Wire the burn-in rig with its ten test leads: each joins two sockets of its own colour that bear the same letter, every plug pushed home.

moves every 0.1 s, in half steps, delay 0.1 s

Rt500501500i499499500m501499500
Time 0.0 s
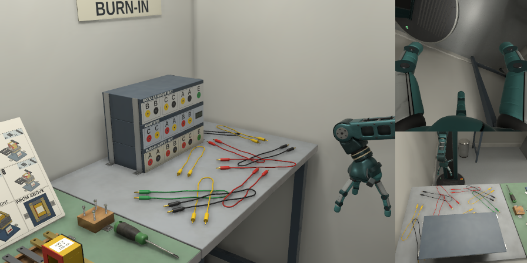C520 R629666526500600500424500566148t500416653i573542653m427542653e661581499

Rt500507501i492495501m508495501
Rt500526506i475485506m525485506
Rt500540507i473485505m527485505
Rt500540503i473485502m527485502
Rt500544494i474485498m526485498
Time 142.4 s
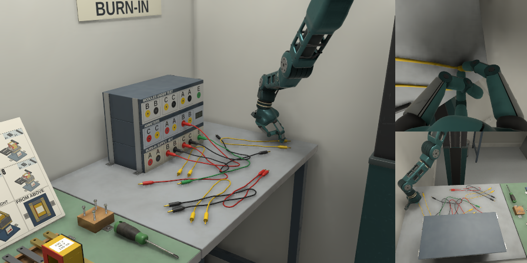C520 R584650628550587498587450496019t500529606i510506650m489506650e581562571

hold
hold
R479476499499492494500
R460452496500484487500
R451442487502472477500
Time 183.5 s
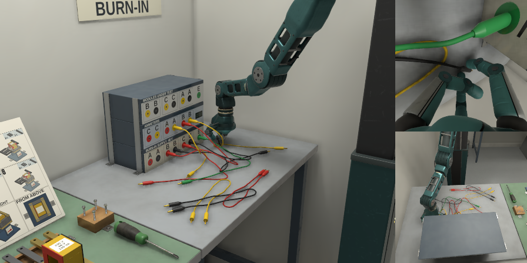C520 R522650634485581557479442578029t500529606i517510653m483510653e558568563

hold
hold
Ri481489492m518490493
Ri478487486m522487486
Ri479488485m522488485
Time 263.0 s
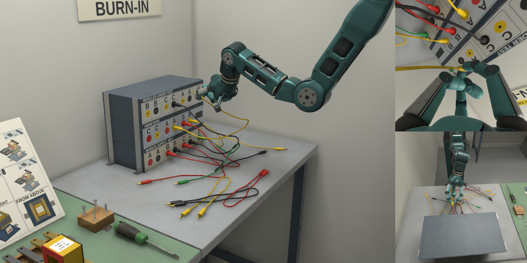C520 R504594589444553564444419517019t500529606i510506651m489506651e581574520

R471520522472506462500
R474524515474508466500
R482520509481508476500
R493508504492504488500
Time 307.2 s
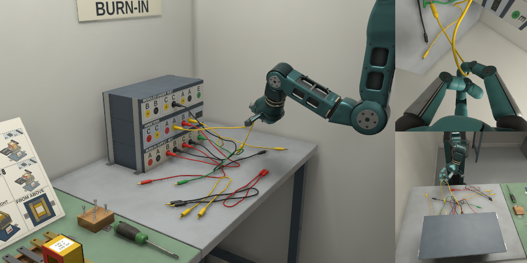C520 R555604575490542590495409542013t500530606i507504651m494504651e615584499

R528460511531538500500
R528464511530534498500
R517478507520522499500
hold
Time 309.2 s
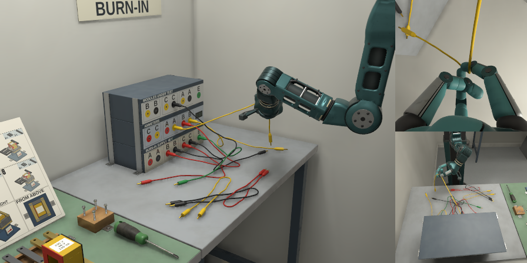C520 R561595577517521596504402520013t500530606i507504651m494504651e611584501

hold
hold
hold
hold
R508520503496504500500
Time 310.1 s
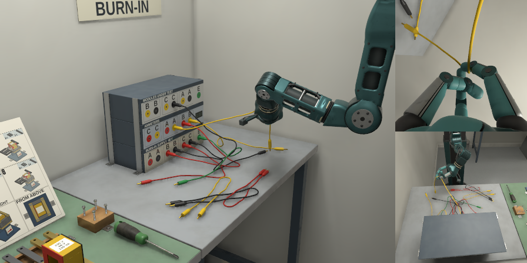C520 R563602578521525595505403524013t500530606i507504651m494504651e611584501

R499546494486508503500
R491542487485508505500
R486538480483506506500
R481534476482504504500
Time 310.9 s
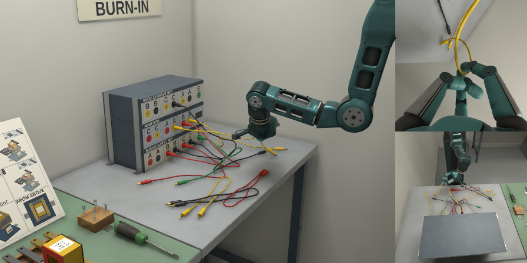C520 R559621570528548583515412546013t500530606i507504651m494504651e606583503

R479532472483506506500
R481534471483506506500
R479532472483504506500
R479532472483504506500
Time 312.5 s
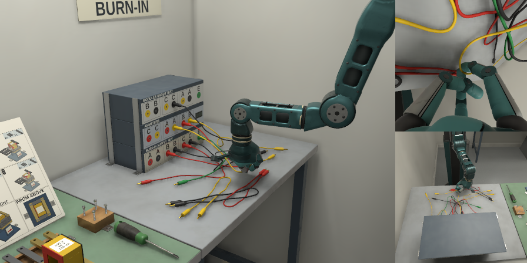C520 R543645549526579556533438571012t500530606i506504650m494503650e595581506

Ri511506502m489507502
hold
hold
hold
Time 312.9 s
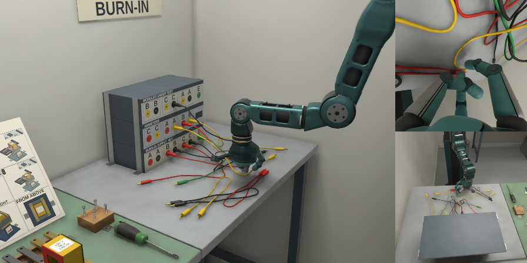C520 R543646549526579556533438571027t500530606i516509652m485509652e595581506

hold
hold
hold
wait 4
R514490520500502500500
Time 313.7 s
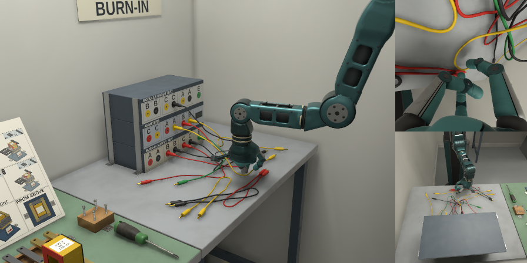C520 R543645549526579556533438571029t500530606i517510653m483510652e595581506

R529480544498506501500
R542482566498514501500
R552486581498520501500
R555490587498524501500
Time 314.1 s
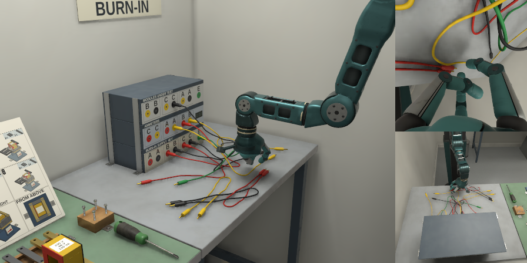C520 R550642560529580553539439569029t500529606i517510653m483510652e597581508

R555494587498524501500
R550496578498520501500
R542502566498516501500
R530512547500510500500
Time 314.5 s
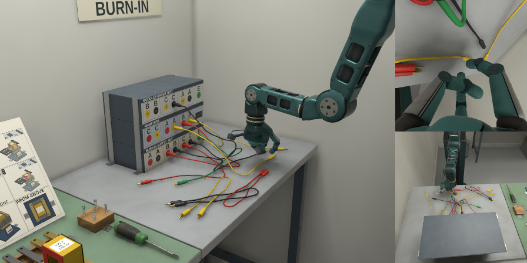C520 R562641577537581546551442563029t500530606i517510653m483510652e597580515

R519518529
R508512512502502499500
hold
hold
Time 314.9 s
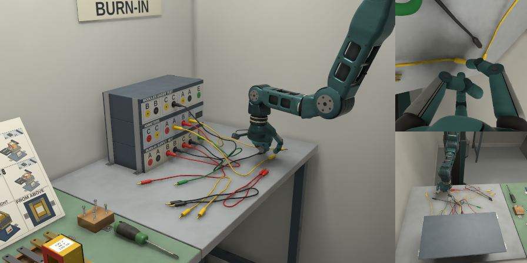C520 R566644583538581544553441561029t500530606i517510653m483510652e597579519

hold
R500500500
R500510500
R502526499
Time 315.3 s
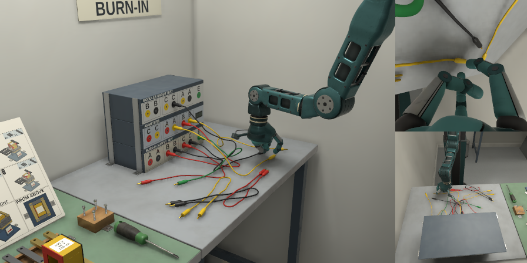C520 R566644583538581545553441561029t500530606i517510653m483510652e597579519

R502530499500502500500
R502524499
R500514500
R500508500
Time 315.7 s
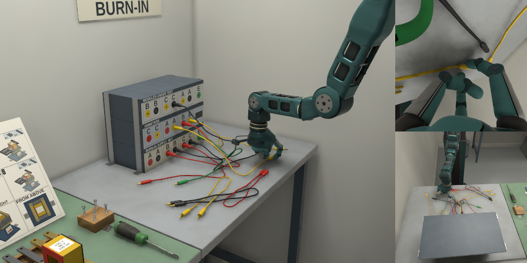C520 R566650583539581544553441561029t500530606i517510653m483510652e596579520

hold
hold
R500500500
hold
hold
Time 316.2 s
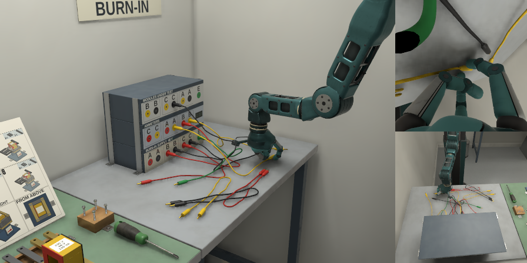C520 R566650583539581544554441561029t500529606i517510653m483510652e596579520

Ri482490493m519489492
Ri478487486m522487486
Ri478488485m521488485
Ri479488484m521488484
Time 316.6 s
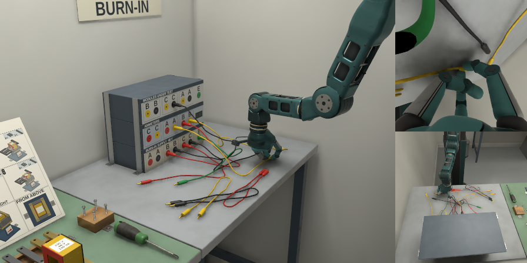C520 R566650583539581544554441561019t500530606i511506650m490506650e596579520

hold
hold
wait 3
R498466496509490491500
R497434490519478484500
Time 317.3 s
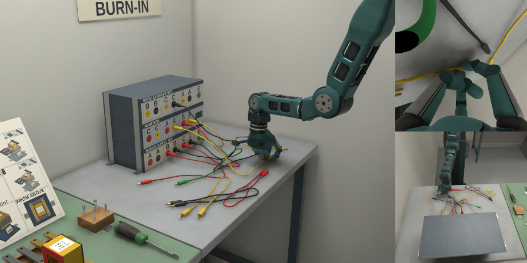C520 R566650583539581544554441561019t500530606i511506650m490506650e596579520

R496426487521468483500
R495430485521460483500
R493436486517456485500
R489444487516452487500
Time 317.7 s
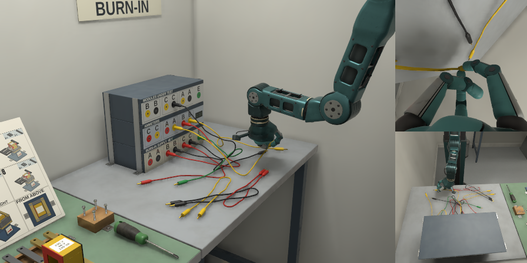C520 R565635581535569564532427561019t500529606i511506650m490506650e600582512

R487450491513452489500
R485452492510452488500
R479454493508452489500
R472456494508452489500
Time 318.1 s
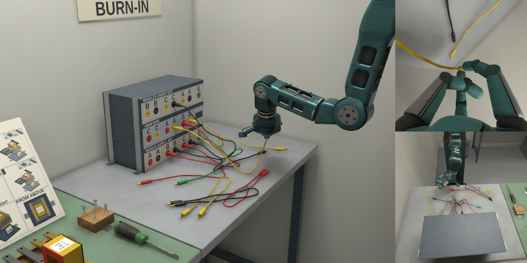C520 R561623579514560579503420560019t500530606i511506650m490506650e607583505

R467458496506450490500
R461460502506450490500
R453464505507452487500
R445464507509452487500
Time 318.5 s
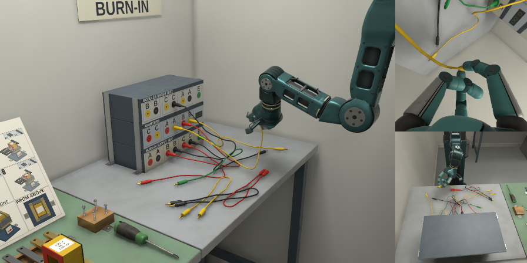C520 R553614578487556582475418552019t500530606i511506650m490506650e609583503

R438466511509452487500
R432472512509456487500
R426476513508462485500
R424478514504466482500
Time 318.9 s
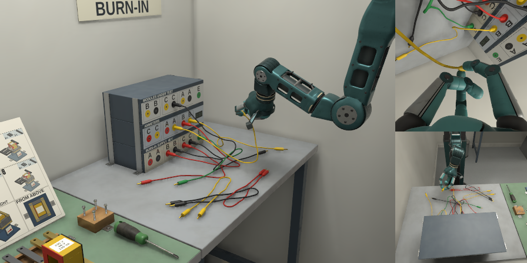C520 R539606580464553577451419533019t500530606i511506650m490506650e603583507

R425480515501472479500
R424482518501480479500
R423484521499486480500
R426488522495492480500
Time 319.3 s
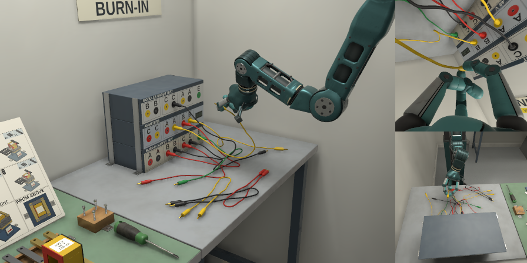C520 R522602583457557569434427519019t500530606i511506650m490506650e589578514

R426490526489500479500
R427490532487504478500
R429492538487506479500
R438498538489506483500
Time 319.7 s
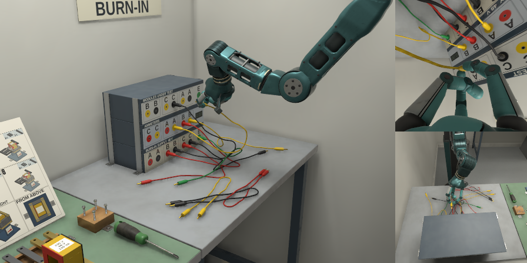C520 R506600589465568564423440522019t500529606i511506650m490506650e568566525

R463500525
R491500509496500497500
hold
hold
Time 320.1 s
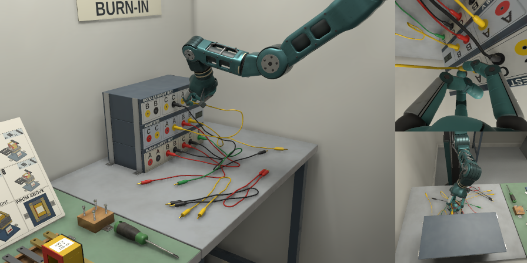C520 R497600594473574562419448527019t500530606i511506650m490506650e557553531

hold
hold
R498502501
R498502501
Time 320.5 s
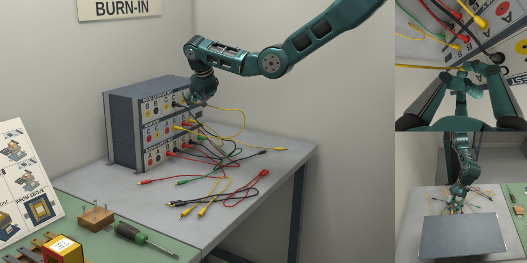C520 R498600594473574561419448527019t500530606i511506650m490506650e557553532

hold
R501500497
hold
hold
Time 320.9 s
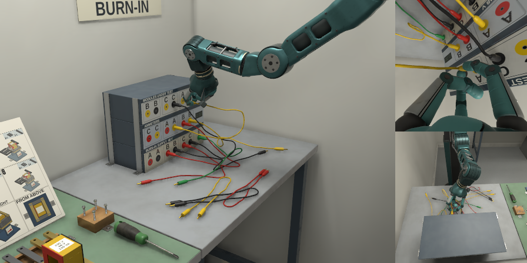C520 R498600594473574561419448527019t500530606i511506650m490506650e557553532

hold
R498498501499502498500
R497498504
R496498502499502498500
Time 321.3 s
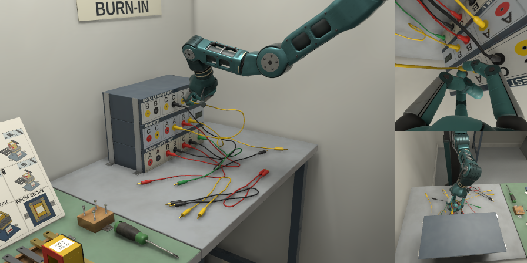C520 R497600594474574561419448528019t500530606i511506650m490506650e556552532

R498500501
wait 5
R500498500
hold
hold
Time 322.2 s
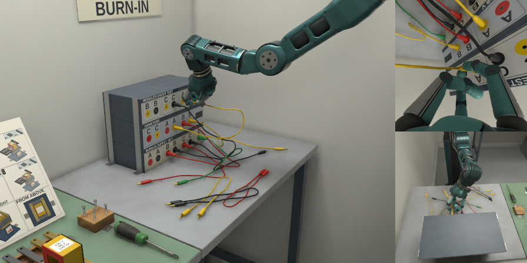C520 R497600594474575561419449529019t500530606i511506650m490506650e555551532

hold
R498500501
R496500502
R496500502
R496500502
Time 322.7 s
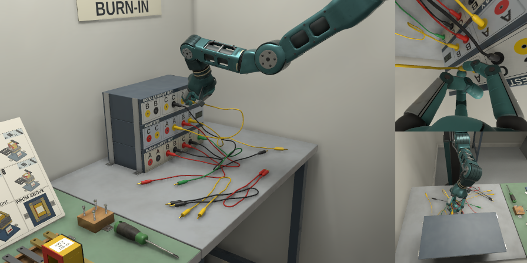C520 R496600595474575561419449529019t500529606i511506650m490506650e555550532

hold
R499500503
R499500503
R496500502
